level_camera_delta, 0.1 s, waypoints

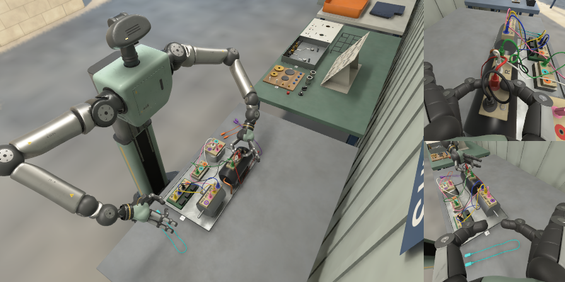R -221 995 526, 78 49 39, 45 -2 -89, 21, tips 0 -20 129, 23 102 129, 0 18 130, -23 101 130. L 103 1114 870, -34 49 -81, -92 3 40, 17, tips 0 18 129, 23 -102 129, 0 -17 130, -23 -99 132. Base. Camera 1247, -3 75 66, 100 4 0

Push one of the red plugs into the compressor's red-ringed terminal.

R500500499501501500501t500500500i500500499m500500500r500502498 L500479497500500500499t500500500i500500500m500501500r500495495 B500501500
